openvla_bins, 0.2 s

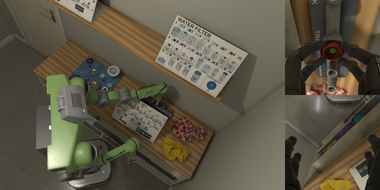R -96 431 1596, -12 46 88, -20 -88 43, 126, tips 18 -74 147, 18 74 147, -18 74 147, -18 -74 147. L 123 58 1884, -12 46 88, 55 -70 44, 27, tips 18 22 146, 18 -21 146, -18 -23 146, -18 22 146. Base. Camera 1775, 12 -46 -88

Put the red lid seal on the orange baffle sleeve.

128 128 128 128 128 128 255 128 128 128 128 128 128 128 128 128 128 128 128 129 124 121 128 128 128 71 128 131 128 128 125 128 128 126 128 128 129 128 128 128 128
